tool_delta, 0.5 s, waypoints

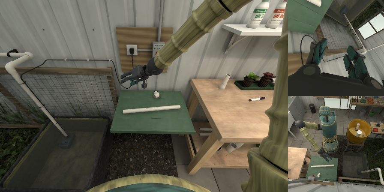R -103 404 611, -70 61 38, -72 -55 -43, 62. Base. Head -9 41. Camera 1497, 0 66 75, 100 0 0

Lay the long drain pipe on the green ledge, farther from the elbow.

R543375529485522439500 B500500500 E500500
